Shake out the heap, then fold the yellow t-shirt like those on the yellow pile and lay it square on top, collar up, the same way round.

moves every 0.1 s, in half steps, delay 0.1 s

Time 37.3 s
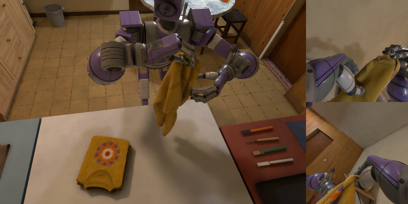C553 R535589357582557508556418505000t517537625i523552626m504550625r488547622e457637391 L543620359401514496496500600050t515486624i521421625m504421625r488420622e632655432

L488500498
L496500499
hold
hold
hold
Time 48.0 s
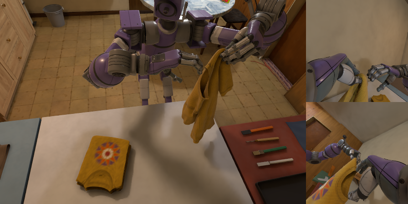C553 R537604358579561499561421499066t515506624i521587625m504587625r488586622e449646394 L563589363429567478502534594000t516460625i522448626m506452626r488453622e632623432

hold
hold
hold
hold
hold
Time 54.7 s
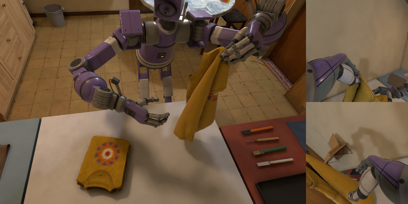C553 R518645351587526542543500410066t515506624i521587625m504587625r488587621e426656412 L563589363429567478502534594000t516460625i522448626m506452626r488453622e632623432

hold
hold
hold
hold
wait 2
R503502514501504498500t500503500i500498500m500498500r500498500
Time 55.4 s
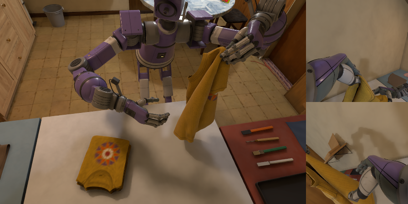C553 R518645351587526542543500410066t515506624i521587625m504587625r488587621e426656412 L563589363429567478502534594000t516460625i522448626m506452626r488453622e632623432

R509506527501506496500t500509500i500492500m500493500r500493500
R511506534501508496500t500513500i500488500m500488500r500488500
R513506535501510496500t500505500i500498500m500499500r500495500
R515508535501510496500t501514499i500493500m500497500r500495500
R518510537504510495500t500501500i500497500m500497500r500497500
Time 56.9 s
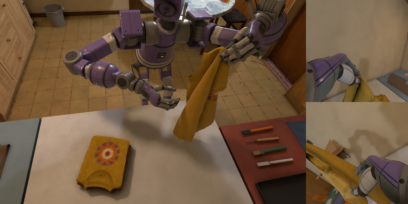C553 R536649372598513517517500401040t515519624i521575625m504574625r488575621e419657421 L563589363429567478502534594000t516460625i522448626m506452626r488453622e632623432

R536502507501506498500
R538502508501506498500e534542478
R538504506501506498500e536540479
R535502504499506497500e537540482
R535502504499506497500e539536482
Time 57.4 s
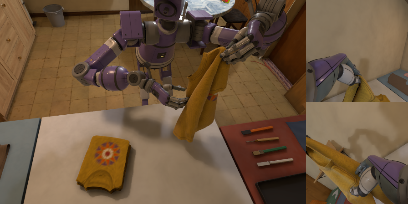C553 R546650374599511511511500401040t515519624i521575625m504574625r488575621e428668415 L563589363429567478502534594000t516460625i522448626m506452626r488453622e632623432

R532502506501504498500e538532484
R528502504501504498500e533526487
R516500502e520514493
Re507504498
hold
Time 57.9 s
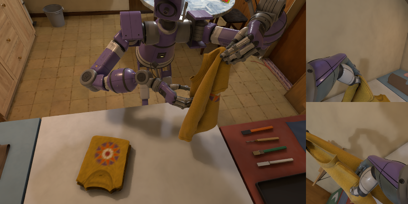C553 R552650374599510508508500400040t515519624i521575625m504574625r488575621e435674412 L563589363429566478502534594000t516460625i522448626m506452626r488453622e632623432

hold
hold
hold
hold
hold
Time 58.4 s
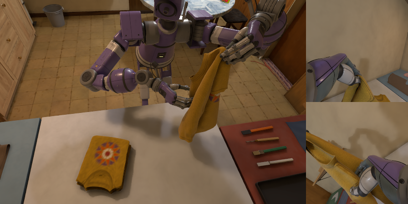C553 R552650374599510508508500400040t515519624i521575625m504574625r488575621e435674412 L563589363429567478502534594000t516460625i522448626m506452626r488453622e632623432

hold
hold
hold
hold
hold
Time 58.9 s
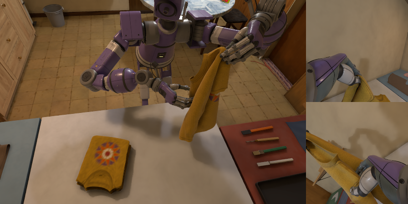C553 R552650374599510508508500400040t515519624i521575625m504574625r488575621e435674412 L563589363429567478502534594000t516460625i522448626m506452626r488453622e632623432

hold
hold
hold
hold
hold
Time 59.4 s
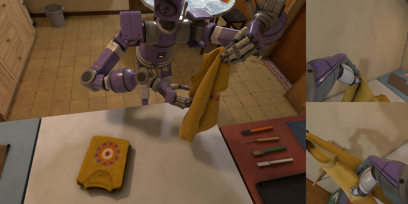C553 R552650374599510508508500400040t515519624i521575625m504574625r488575621e435674412 L563589363429567478502534594000t516460625i522448626m506452626r488453622e632623432

hold
hold
hold
hold
hold
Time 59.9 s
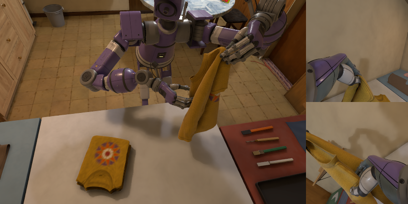C553 R552650374599510508508500400040t515519624i521575625m504574625r488575621e435674412 L563589363429567478502534594000t516460625i522448626m506452626r488453622e632623432

hold
hold
hold
hold
hold
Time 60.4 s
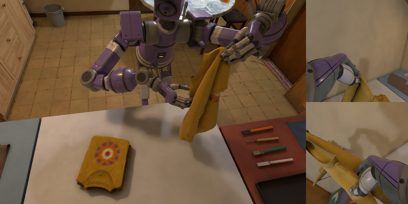C553 R552650374599510508508500400040t515519624i521575625m504574625r488575621e435674412 L563589363429567478502534594000t516460625i522448626m506452626r488453622e632623432

hold
hold
hold
hold
hold
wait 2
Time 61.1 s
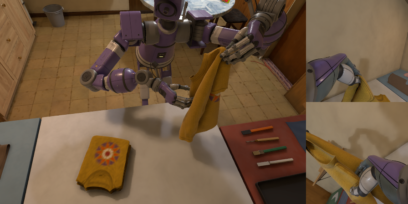C553 R552650374599510508508500400040t515519624i521575625m504574625r488575621e435674412 L563589363429567478502534594000t516460625i522448626m506452626r488453622e632623432

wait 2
Rt500503500i500497500m500497500r500496500
Rt500505500i500496500m500496500r500495500
Ri500496500m500496500
Rt500504500i500496500m500496500r500495500
Rt500503500i500496500m500496500r500495500
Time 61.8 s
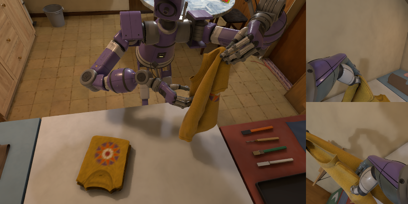C553 R552650374599510508508500400032t515524624i521571625m504570625r488570621e435674412 L563589363429567478502534594000t516460625i522448626m506452626r488453622e632623432

Rt500503500i500496500m500496500r500495500
Rt500503500i500496500m500496500r500495500
Rt500504500i500496500m500496500r500495500
Ri500496500m500496500r500495500
Rt499504500i500496500m500496500r500495500
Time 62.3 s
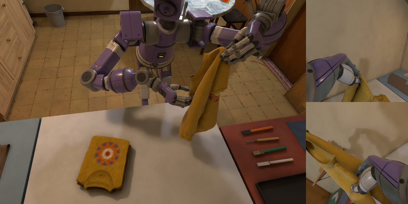C553 R552650374599510508508500400023t516528624i521565625m504565625r488563622e435674412 L563589363429567478502534594000t516460625i522448626m506452626r488453622e632623432

Rt499504500i500495500m500496500r500495500
Rt500504500i500495500m500496500r500495500
Rt500504500i500495500m500496500r500495500
Rt500504500i500495500m500496500r500495500
Rt500504500i500495500m500495500r500495500
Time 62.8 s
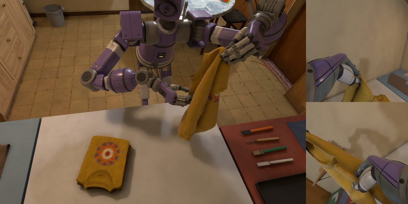C553 R552650374599510508508500400010t515533624i521558625m504559625r488555622e435674412 L563589363429567478502534594000t516460625i522448626m506452626r488453622e632623432

Rt500504500i500495500m500495500r500495500
Rt500504500i500495500m500495500r500495500
Rt500504500i500495499m500495500r500496500
Rt500505500i500494499m500495500
Rt500507500m500494500
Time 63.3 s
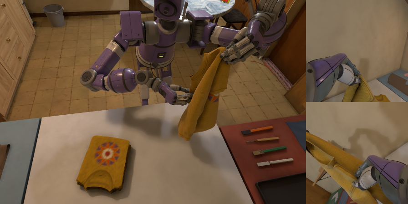C553 R552650374599510508508500400001t515537625i521553626m504552626r488548622e435674412 L563589363429567478502534594000t516460625i522448626m506452626r488453622e632623432

Rt501511497i499493498m500497498
Rt502524491i498485494m501492496
Rt504535483i497478490m501489493
Rt504536482
Rt504535483i497478490
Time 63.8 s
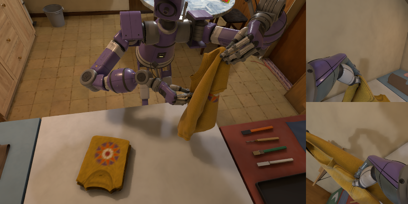C553 R552650374599510508508500400000t515539625i522552626m503549625r488547622e435674412 L563589363429567478502534594000t516460625i522448626m506452626r488453622e632623432

hold
hold
Rt504535483m503491496
hold
hold
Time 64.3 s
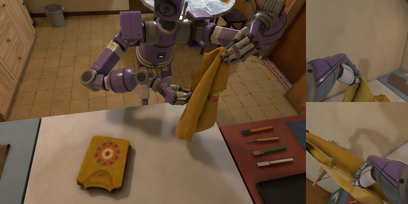C553 R552650374599510508508500400000t516539625i523551626m503548625r488547622e435674412 L563589363429567478502534594000t516460625i522448626m506452626r488453622e632623432

hold
hold
hold
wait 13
R489494496499498504500 L504500500
R478486492495496507500 L507500498
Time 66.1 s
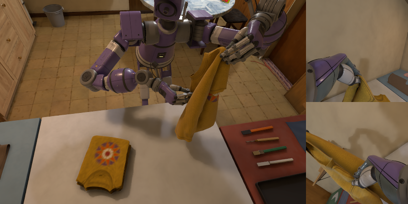C553 R551650374599511509509500400000t517539625i523551626m508549626r488547622e434672412 L564589363429566478502534594000t516460625i522448626m506452626r488453622e633623432

R473480488493496508500 L507500498
R471480487493496508500 L507500498498498499500
R470478484495496509500 L509500499
R468476484495496509500 L509500499
R467472485492494510500 L510500497
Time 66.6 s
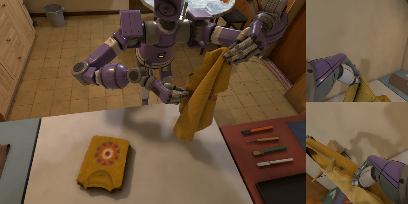C553 R544645371598518511512496401000t518539625i523551626m508549626r488547622e427662413 L566589362429566476502535594000t516460625i522448626m506452626r488453622e633624433

R466470483492494510500 L510500497
R468468484492494510500 L511498498499498497500
R468466482492494510500 L511498498
R470464482491494512500 L511500500
R471460481491494512500 L513500499
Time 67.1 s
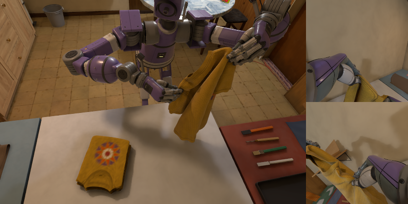C553 R534636366594529515519489402000t518539625i523551626m508549626r488547622e420646416 L569589362430567475501536593000t516460625i522448626m506452626r488453622e634624434

R473460481489496513500 L513500499498498499500
R475458482487498512500 L513500499
R477456483487498512500 L511500500
R479454482488498515500e502474494 L511502500
R479454482488500515500e508474490 L513502499501498498500
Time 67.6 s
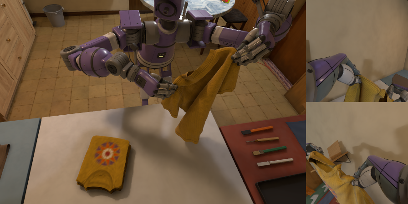C553 R527626361590541514523481405000t518539625i523551626m508549626r488547622e420642416 L572589361431567474501536593000t516460625i522448626m506452626r488453622e635624435

R481452482486500514500e508480490 L513502499499498497500
R480452484487500512500 L511502500
R483452483489500513500 L511504500
R485454484489500513500 L513502500
R487452484487500512500 L513502499501498498500
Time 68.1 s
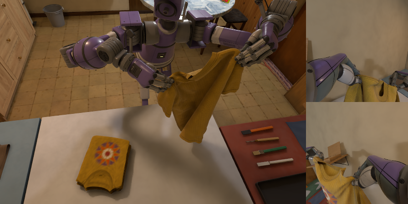C553 R522613356584553509526474407000t518539625i523551626m508549626r488547622e423635413 L575590361432568473500537593000t516460625i522448626m506452626r488453622e636625436

R487454484488500510500 L511504500
R489454485489500511500 L509504499
R490456486489500511500 L509502499498500499500
R492458486489500511500 L511502500
R494460487490500509500 L510504502498498499500
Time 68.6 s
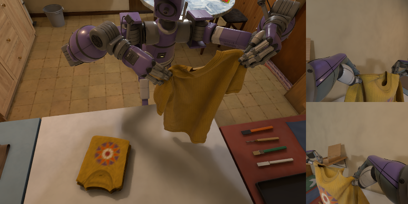C553 R519601352578563503530467411000t518539625i523551626m508549626r488547622e428629408 L578591361433568472500537593000t516460625i522448626m506452626r488453622e637626437

R496462488490502509500 L508502501
R498464489493502508500 L506502500
R499470491493500506500e515474495 L506502500501500498500
R500482496 L504502500
hold
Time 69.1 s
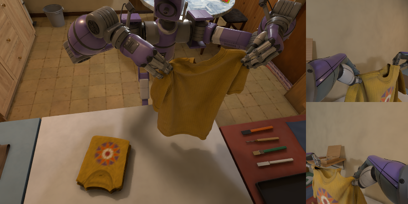C553 R518592349573568498532463413000t518539625i523551626m508549626r488547622e433622405 L580592361433569471499537593000t516460625i522448626m506452626r488453622e637626438

R498500499
R498500499499500502500
hold
R500500500500500500500
hold
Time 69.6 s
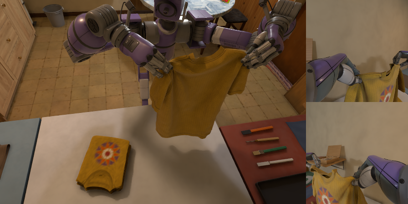C553 R517592349573569498533463413000t518539625i523552626m508549626r488547622e433621405 L580592361433569472499537593000t516460625i522448626m506452626r488453622e637626438

R500500500
hold
hold
hold
hold
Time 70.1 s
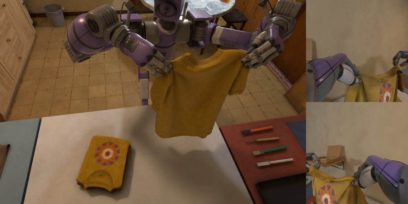C553 R517592349573569498532463413000t518539625i523551626m508549626r488547622e433621405 L580592361433569472499537593000t516460625i522448626m506452626r488453622e637626438

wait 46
R498500499 L502500501
R494500500498500499500 L506500502497500501500
R492500499 L507500503
R494500500498500499500 L507500503498500499500
R494500500498500499500 L508500501496500499500
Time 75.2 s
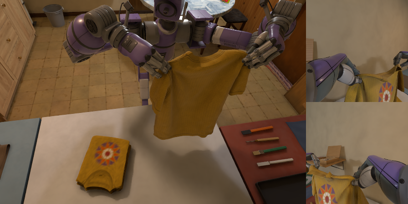C553 R516592348573568497532462413000t518539625i523551626m508549626r488547622e433622406 L581591361433568471499539592000t516460625i522448626m506452626r488453622e638627438

R492500499496500499500 L508500501
R492500499 L507500503497500501500
R492500499498500499500 L507500503497500501500
R492500499498500499500 L508500501
R493500497498500499500 L506500500498500499500
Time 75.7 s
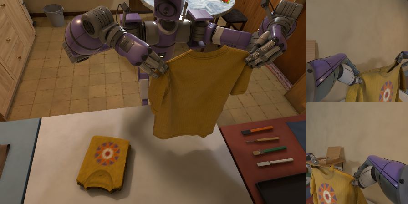C553 R514592348574568495532459415000t518539625i523551626m508549626r488547622e431623407 L584592362433568469499541591000t516460625i522448626m506452626r488453622e639628440

R493500497498500499500 L506500502496500499500
R492500499496500499500 L507500503
R494500500 L507500503497500501500
R494500500498500499500 L508500501497500501500
R494500500 L506500500
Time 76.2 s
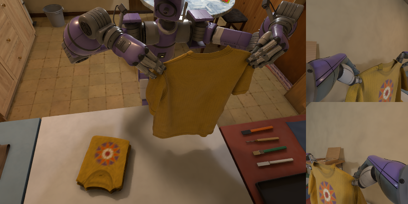C553 R512592348574567493532457416000t518539625i523552626m508549626r488547622e430624408 L585592362433567467499543590000t516460625i522448626m506452626r488453622e640629441

hold
L502498501
hold
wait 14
R500496494495502502500 L501498496497498497500
R502494488492504504500 L502496490494496493500
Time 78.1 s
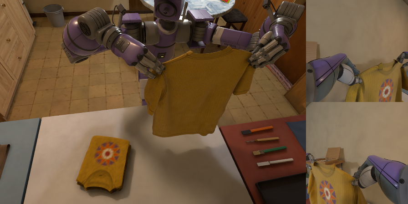C553 R512592348574567493531457416000t518539625i523551626m508549626r488547622e430624408 L586591362433567467499544590000t516460625i522448626m506452626r488453622e640629441

R503494486492506505500m497489494 L501492485493494491500
R504492484491508507500 L503492482493492489500e496486499
R504492482488510508500 L501492481492490486500
R507492481486510510500 L501492481490490486500
R506494479486510510500 L501494479490490486500
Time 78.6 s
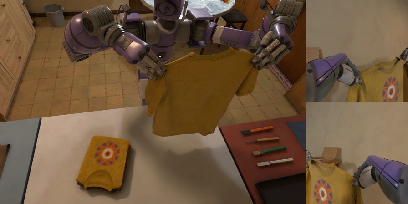C553 R513590343570570483529451418000t517539625i523551626m508549626r488547622e431622407 L587590358442570459498549587000t516460625i522447626m506452626r488453622e639626440

R506492479486510510500 L504492478490490488500
R507492481488510510500 L501490479492490488500
R507490481488510508500 L501490481492490486500
R505492481488510508500 L501492481492490488500
R504492482488508508500 L503492482492492488500
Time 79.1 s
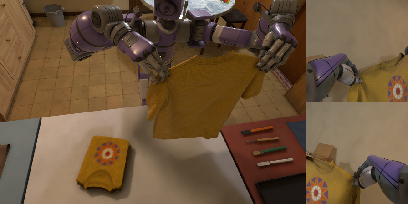C553 R514588337561573468526444422000t517539625i523551626m508549626r488547622e435619405 L587588351456573448497556582000t516460625i522447626m506452626r488453622e637623437

R503494486489508507500 L501494485493494489500
R504496489490506505500 L500496487493494491500
R502498494494504504500
R501498498 L501498498498498499500
R500498500500500500500
